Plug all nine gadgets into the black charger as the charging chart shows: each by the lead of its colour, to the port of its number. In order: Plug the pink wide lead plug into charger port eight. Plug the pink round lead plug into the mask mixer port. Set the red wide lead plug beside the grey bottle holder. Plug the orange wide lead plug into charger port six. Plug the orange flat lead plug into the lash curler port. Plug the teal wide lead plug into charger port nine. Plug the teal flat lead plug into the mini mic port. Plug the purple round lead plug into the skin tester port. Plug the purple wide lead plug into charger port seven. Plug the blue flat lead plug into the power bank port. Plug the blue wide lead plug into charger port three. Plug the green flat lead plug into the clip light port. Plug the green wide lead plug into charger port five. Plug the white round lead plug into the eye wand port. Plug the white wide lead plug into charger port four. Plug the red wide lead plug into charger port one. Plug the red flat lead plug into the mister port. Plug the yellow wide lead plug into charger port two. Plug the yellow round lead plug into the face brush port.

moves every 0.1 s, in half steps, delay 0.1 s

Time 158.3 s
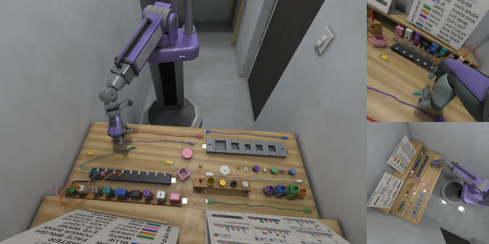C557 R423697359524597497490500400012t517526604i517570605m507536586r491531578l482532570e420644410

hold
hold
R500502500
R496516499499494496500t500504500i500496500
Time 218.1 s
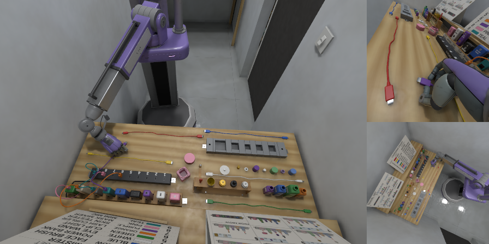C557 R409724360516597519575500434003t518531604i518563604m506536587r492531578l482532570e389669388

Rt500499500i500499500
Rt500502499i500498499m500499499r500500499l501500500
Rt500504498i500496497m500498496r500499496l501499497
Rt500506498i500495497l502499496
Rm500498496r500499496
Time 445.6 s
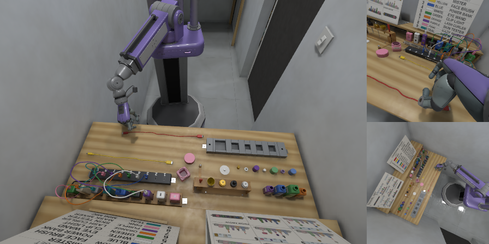C557 R435697378540591495487500401011t517526604i517570605m506536587r491531578l482532570e428647430

B510563500
B510566500
B510567500
R502498501 B510567500
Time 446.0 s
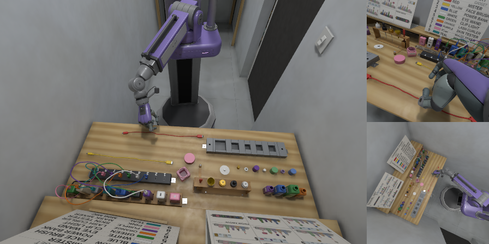C557 R462697376540591495487500401011t517526604i517570605m506536587r491531578l482532570e455647428

B510565500
B510561500
B509555500
B507549500
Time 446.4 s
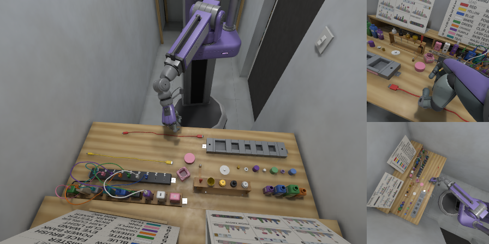C557 R491697374540591495487500401011t517526604i517570605m506536587r491531578l482532570e484647425

B506543500
B505534500
B504524500
B503514500
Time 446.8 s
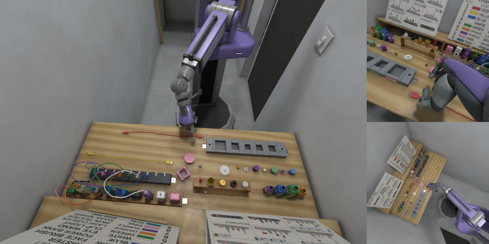C557 R511697372540592495487500401011t517526604i517570605m506536587r491531578l482532570e503647424

hold
hold
hold
hold
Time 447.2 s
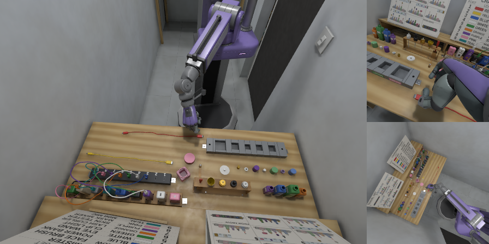C557 R514697371540591495487500401011t517526604i517570605m506536587r491531578l482532570e506647423

R503520505
R503544509i500499500
R501570509
R502584507
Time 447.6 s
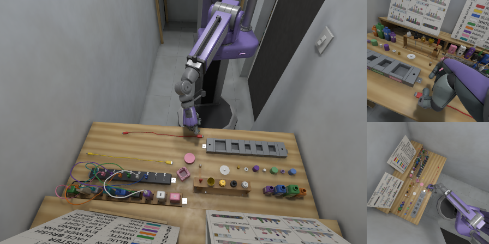C557 R514702372540591495487500401011t517526604i517570605m506536587r491531578l482532570e506651424

R501574504
R499550502
R500522500
hold
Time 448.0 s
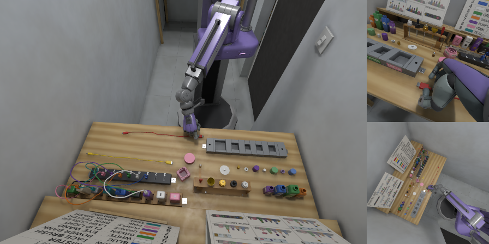C557 R514716373541591495487500401011t517526604i517569605m506536587r491531578l482532570e506664424

hold
R499498502
R500502500500498500500
R500510494500490500500
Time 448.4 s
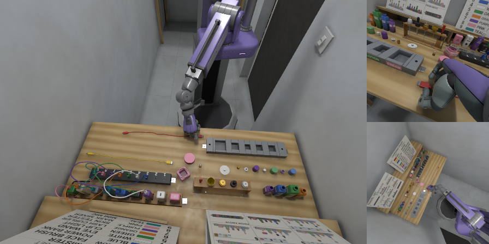C557 R514718373540591495487500401011t517526604i517569605m506536587r491531578l482532570e506664424

R498520487500482500500
R497524491500486500500
R499522497
R499516502
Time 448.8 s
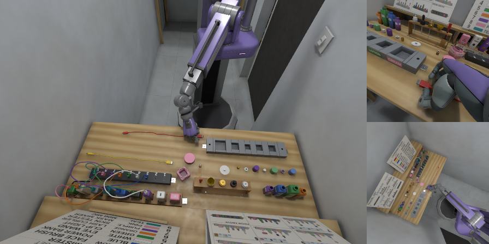C557 R514722371541591498496500400011t517526604i517569605m506536587r491531578l482532570e503668420

R499512502
hold
hold
Rt500503500i500498501
Rt500505500i500496500
